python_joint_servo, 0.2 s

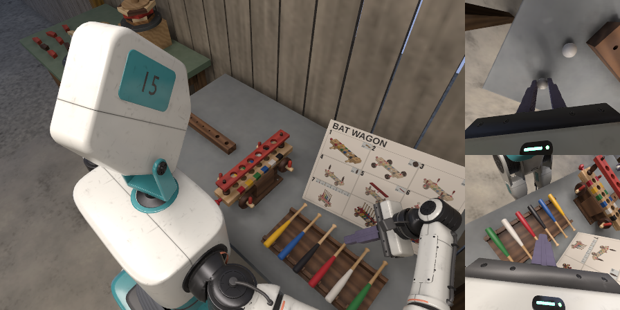R joints 79 69 -76 88 118 -96 64, 413 -320 152, -21 49 -84, 70 68 22, 0. L joints 86 74 -107 57 110 -90 -154, 356 581 27, -24 -24 -94, 71 -70 0, 28. Torso joints 327. Base. Camera -34 -402 987, 41 50 -76, 71 -70 -9
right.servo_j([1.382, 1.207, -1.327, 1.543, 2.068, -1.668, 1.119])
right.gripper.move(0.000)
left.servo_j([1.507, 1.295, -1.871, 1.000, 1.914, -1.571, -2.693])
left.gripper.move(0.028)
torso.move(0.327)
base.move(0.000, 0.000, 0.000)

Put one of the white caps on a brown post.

left.servo_j([1.569, 1.352, -1.842, 1.148, 1.874, -1.617, -2.584])
left.gripper.move(0.001)
